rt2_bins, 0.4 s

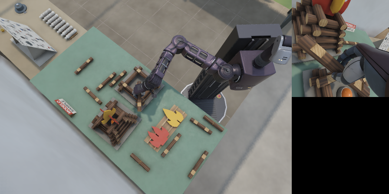R 139 -654 165, 9 2 -100, 2 -100 -2, 21, tips 13 24 104, 20 57 105, 5 57 105, -8 34 48, -18 35 43. Base. Camera 499 -624 1225, -31 1 -95, 3 100 0

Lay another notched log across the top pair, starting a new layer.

0 45 101 110 127 140 34 236 128 128 128 128 128 128 128 128 128 128 128 128 128 128 128 128 128 128
